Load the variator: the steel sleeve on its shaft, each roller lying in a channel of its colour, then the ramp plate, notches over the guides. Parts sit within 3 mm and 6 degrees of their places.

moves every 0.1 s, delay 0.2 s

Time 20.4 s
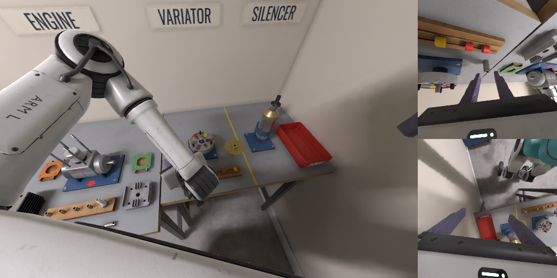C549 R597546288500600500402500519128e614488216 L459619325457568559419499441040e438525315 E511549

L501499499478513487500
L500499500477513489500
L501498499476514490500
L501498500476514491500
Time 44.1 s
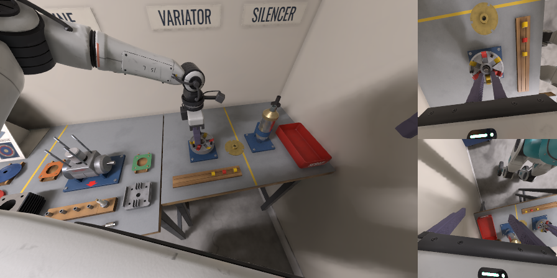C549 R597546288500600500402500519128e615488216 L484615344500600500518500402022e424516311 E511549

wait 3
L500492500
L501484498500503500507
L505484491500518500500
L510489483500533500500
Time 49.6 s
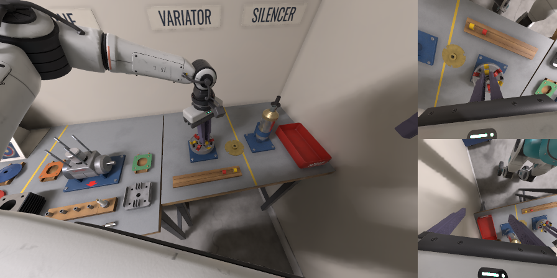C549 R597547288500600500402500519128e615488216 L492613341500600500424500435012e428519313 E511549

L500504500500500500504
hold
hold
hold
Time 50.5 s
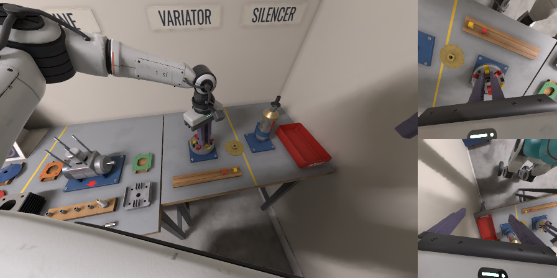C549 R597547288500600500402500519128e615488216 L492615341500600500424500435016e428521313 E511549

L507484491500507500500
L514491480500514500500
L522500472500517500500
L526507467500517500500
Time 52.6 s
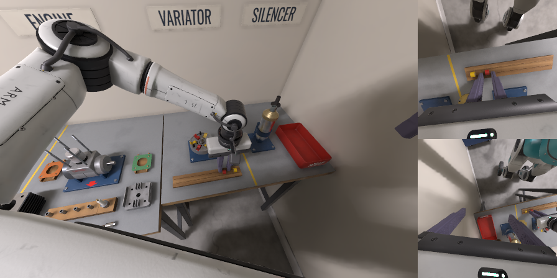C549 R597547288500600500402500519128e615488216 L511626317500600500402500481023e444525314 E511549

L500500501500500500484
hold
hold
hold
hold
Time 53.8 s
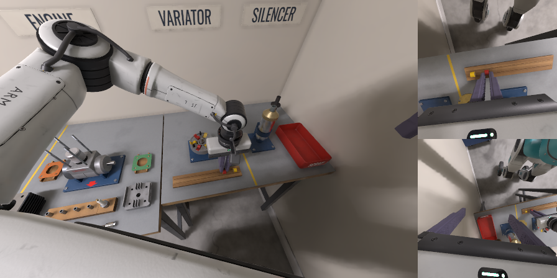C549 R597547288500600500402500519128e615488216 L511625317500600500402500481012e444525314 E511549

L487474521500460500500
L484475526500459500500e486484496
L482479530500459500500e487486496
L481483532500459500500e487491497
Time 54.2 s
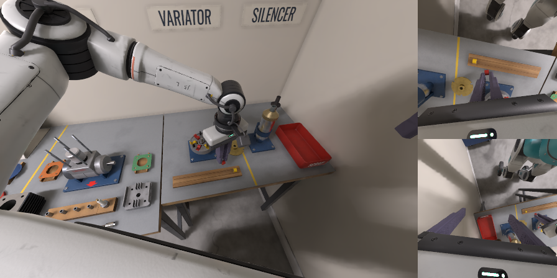C549 R597547288500600500402500519128e615488216 L508614323500600500418500443012e439519313 E511549

L480490534500460500500e489495498
L479497534500460500500e492498499
L483503528500459500500
L488507521501462500500
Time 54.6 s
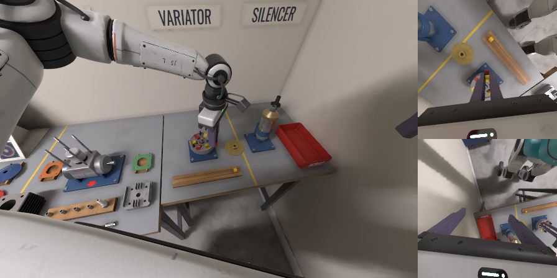C549 R597546288500600500402500519128e615488216 L500607337500600500467500406012e433514312 E511549

L494510511501477500500
L498511503501492500500
L500507500
hold
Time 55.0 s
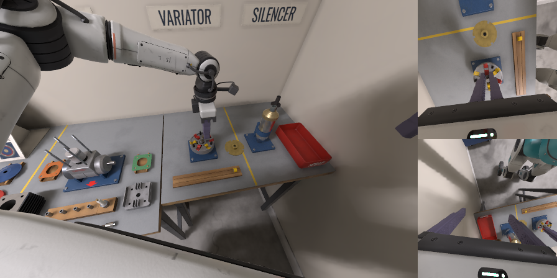C549 R597546288500600500402500519128e615488216 L494609346500600500517500402012e432515312 E511549

hold
L500505500
L500509500
L500509500
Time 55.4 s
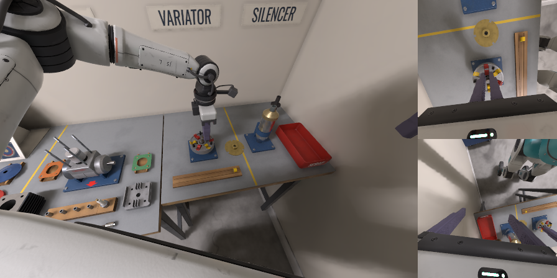C549 R597546288500600500402500519128e615488216 L494611346500600501519500402012e432516312 E511549

L500507500500500500510
L500504500500500500504
hold
L500500500
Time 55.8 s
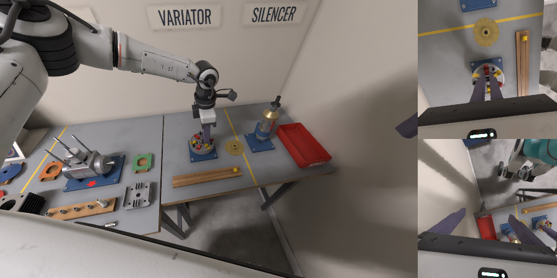C549 R597546288500600500402500519128e615488216 L494615346500600500518500402012e433518313 E511549

hold
hold
hold
hold
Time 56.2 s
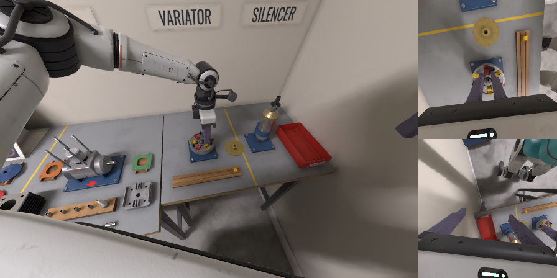C549 R597546288500600500402500519128e615488216 L494615346500600500518500402019e433518313 E511549

hold
L500491500
L501484499500503500507
L508485491500517500500
L517491482499533501500
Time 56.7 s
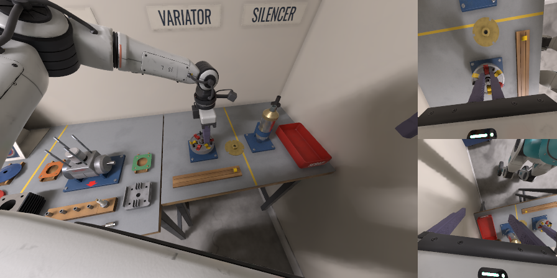C549 R597546288500600500402500519128e615488216 L494614346500600500518500402016e433517313 E511549

L525498474500540501500e515499500
L530505468500541500500e518500500
L531509466500541500500
L531511467500541500500
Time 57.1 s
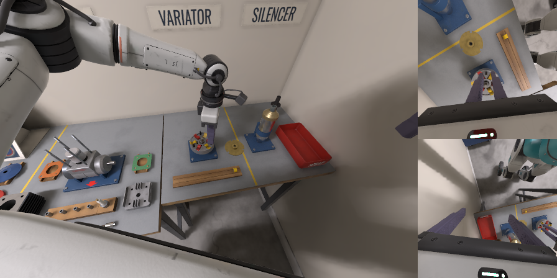C549 R597546288500600500402500519128e614488216 L502610337500600500470500405023e438516312 E511549

L531513467499541500500
L531514468499540500500
L526515472500540500500
L519515479500538500500e518511499
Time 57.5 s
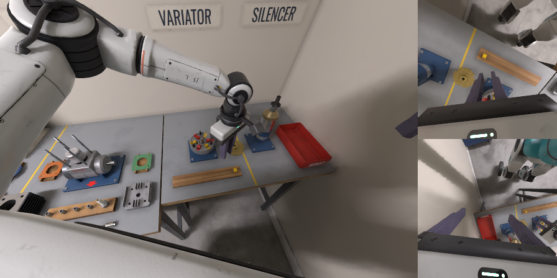C549 R597546288500600500402500519128e615488216 L514614324500600500424500435023e446519313 E511549

L510515489499524499500e510510500
L503513497
L500507500500501500500
hold
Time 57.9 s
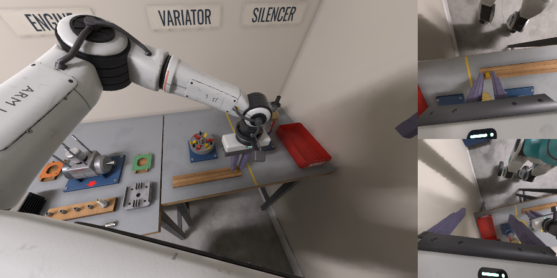C549 R597547288500600500402500519128e614488216 L523621315500600500402500480023e454524313 E511549

hold
hold
hold
hold
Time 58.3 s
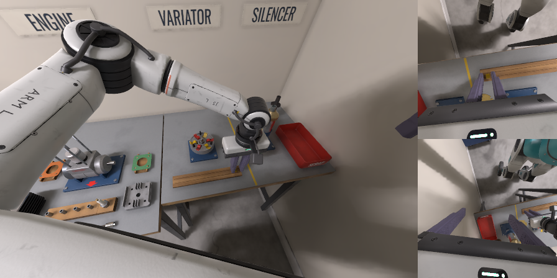C549 R597546288500600500402500519128e615488216 L523622315500600500402500481023e454525313 E511549

L500505501500499500500
L499509501500498500500
L499509500500498500500
L500506500
L500504500
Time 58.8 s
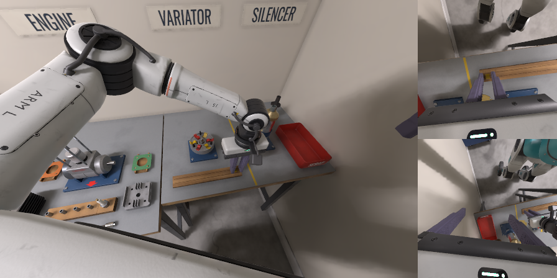C549 R597546288500600500402500519128e615488216 L523624315500600500402500480023e454526313 E511549

hold
L500500500
L500500500500500500485
hold
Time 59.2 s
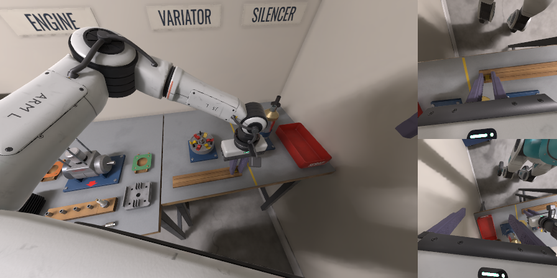C549 R597546288500600500402500519128e615488216 L523626315500600500402500479023e455527313 E511549

hold
hold
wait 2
L500491500
L499482502500501500500
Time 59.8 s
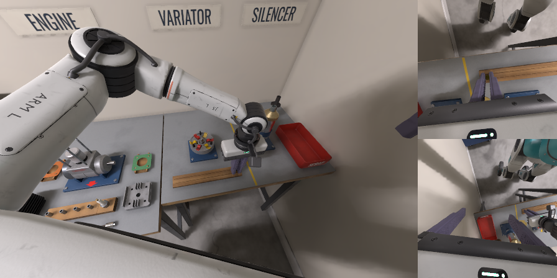C549 R597546288500600500402500519128e615488216 L523626315500600500402500479012e455527313 E511549

L492476510500506500500
L483475519500512500500
L474475528500514500500
L469477533500514500500
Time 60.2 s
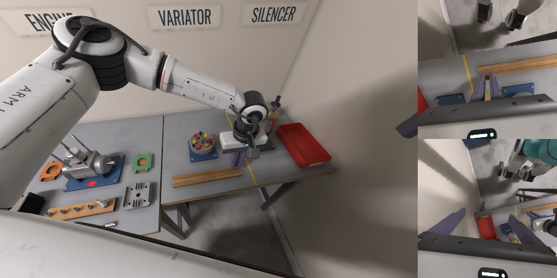C549 R597546288500600500402500519128e614488216 L520618318500600500401500485012e452524313 E511549

L467480536500514500500
L466483538500514501500
L464490539500514501500e476498499
L465497538500515501500
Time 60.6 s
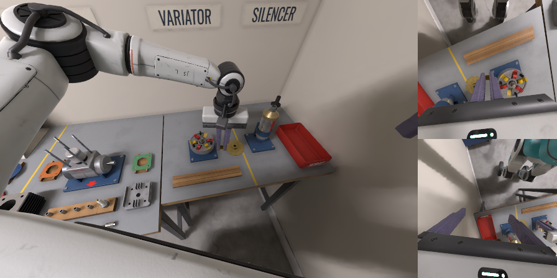C549 R597546288500600500402500519128e615488216 L507609333501600500400501507012e438521314 E511549

L471503532500515500500
L479508523500513500500
L489510512501508501500
L496511504501503501500
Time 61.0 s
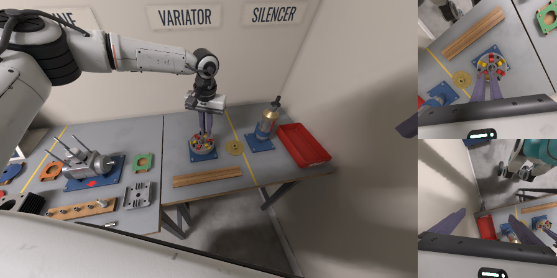C549 R597546288500600500402500519128e615488216 L492608349501600499405501531012e428523314 E511549

L500507500
hold
L501500500
hold
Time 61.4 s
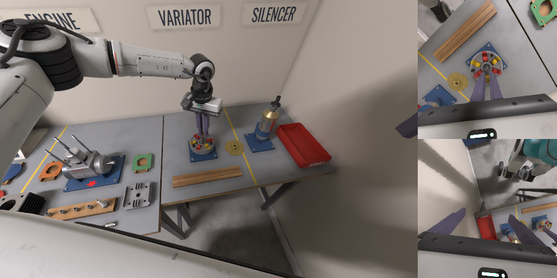C549 R597546288500600500402500519128e615488216 L491611349500600500406500533012e428525314 E511549

L500501500
L500504500
L499507500
L499508500
L499507500500500500510
L500504500500500500504
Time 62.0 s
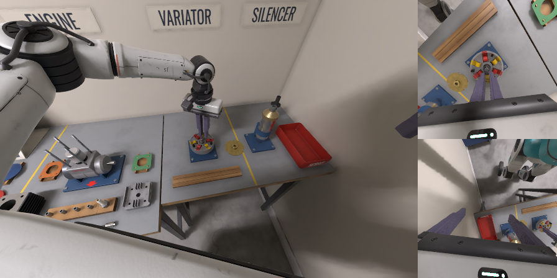C549 R597546288500600500402500519128e615488216 L491613350500600500406500533012e428526314 E511549

hold
hold
hold
hold
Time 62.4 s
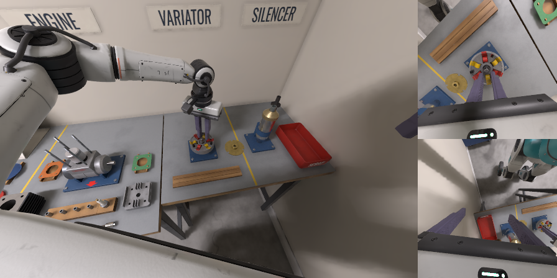C549 R597546288500600500402500519128e615488216 L491615350500600500406500533022e428527314 E511549

hold
hold
L500492500
L502484500500497500526
L514484500500482500500
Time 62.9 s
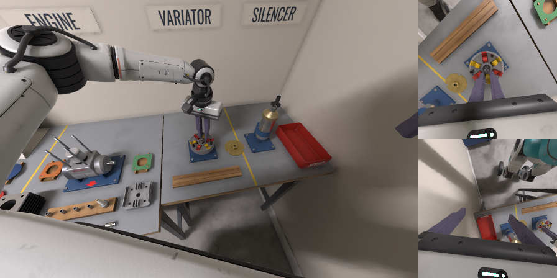C549 R597546288500600500402500519128e615488216 L491615349500600500406500533016e428527314 E511549

L530491499500466500500
L543501498500458500500
L549510497500457500500e549505499
L550519497500457500500e553512496
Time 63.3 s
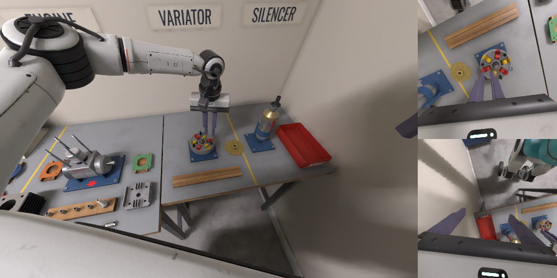C549 R597546288500600500402500519128e615488216 L500609350500600500400500499029e434524314 E511549

L547524498501457499500e550518494
L539527499501457499500e541519491
L529525500501460499500e533518491
L515520500501475499500e519516496
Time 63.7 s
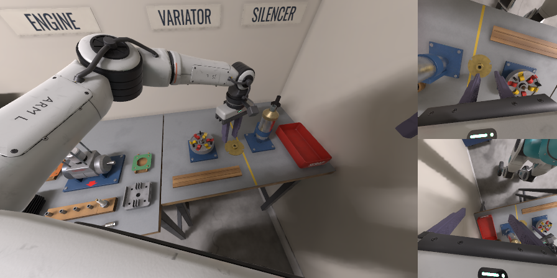C549 R597546288500600500402500519128e614488216 L521618348499600500421499438042e456529313 E511549

L504514500501491499500
L500507501
hold
hold
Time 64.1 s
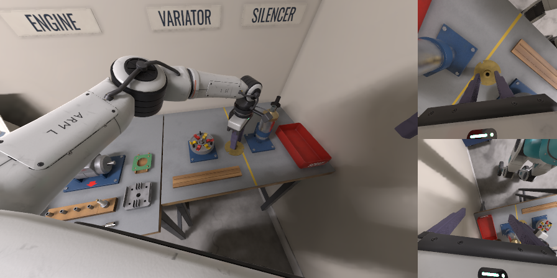C549 R597547288500600500402500519128e615488216 L526626348500600500444500417042e465536310 E511549

L500500500
L500501500
L499505500
L499509500
L500511500
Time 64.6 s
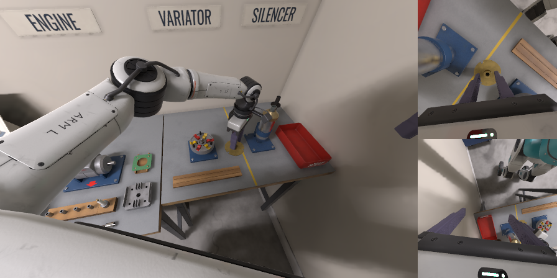C549 R597547288500600500402500519128e615488216 L526626348500600500444501417042e465537310 E511549

L500511500
L500507500
hold
hold
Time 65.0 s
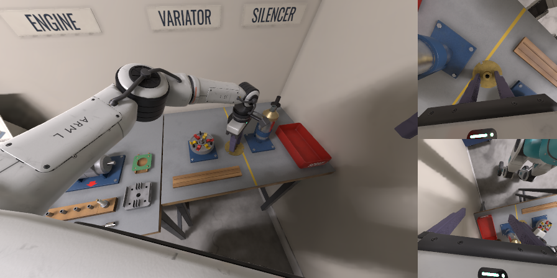C549 R597547288500600500402500519128e615488216 L526631348500600500444500417042e465539310 E511549

L500500500500500500475
hold
hold
hold
hold
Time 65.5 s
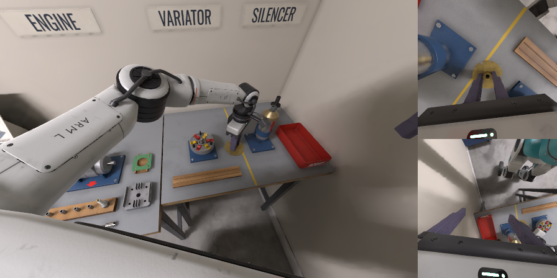C549 R597547288500600500402500519128e615488216 L526631348500600501444501417026e466540310 E511549

hold
L500491499
L499481499
L492471500
L482465499
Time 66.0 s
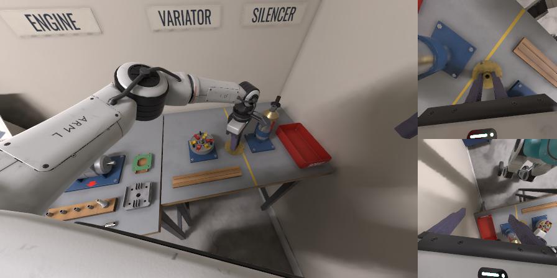C549 R597547288500600500402500519128e615488216 L526629348500600501444501417026e465539310 E511549

L471461498499501500500
L462464497
L454476496
L449489495e452480500
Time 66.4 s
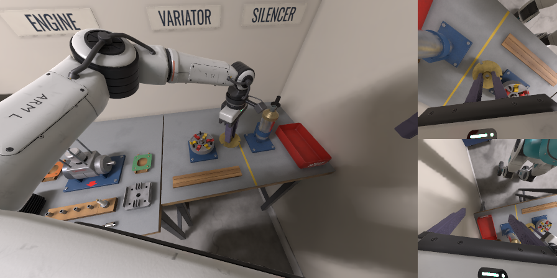C549 R597547288500600500402500519128e615488216 L517614347501600501443501418026e455528313 E511549

L452497496500501501500
L460500497
L472502498
L481502498
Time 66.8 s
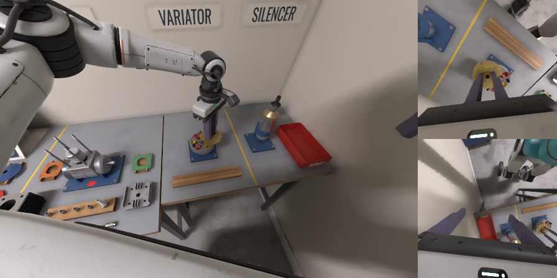C549 R597546288500600500402500519128e615488216 L496609346500600501442501418026e434518313 E511549

L490501499
hold
hold
hold
